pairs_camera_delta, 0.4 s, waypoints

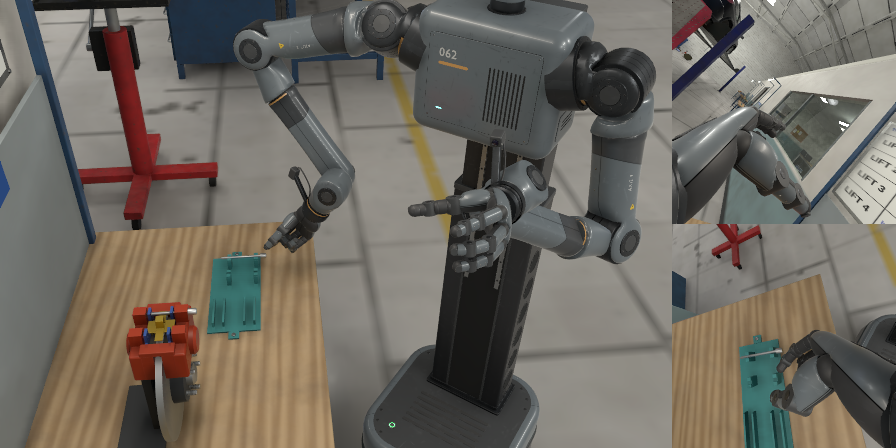R -152 51 1619, -77 64 1, 14 15 98, 15, tips 16 24 123, 25 68 125, 6 44 75, -13 40 66. L 133 0 888, -94 18 -30, -34 -33 88, 96, tips 17 13 122, 29 -106 123, 6 -107 125, -18 -107 121. Camera 1121, 0 -80 -60

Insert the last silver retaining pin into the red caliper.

R: position x=+5 y=+6 z=+85 rotation rx=+0.2 ry=+0.3 rz=-2.0 grip=-1 thumb thumb_x=+0 thumb_y=+0 thumb_z=+0 index index_x=+0 index_y=+0 index_z=+0 middle middle_x=+0 middle_y=+0 middle_z=+0 ring ring_x=+0 ring_y=+0 ring_z=+0 | L: position x=+0 y=+0 z=+0
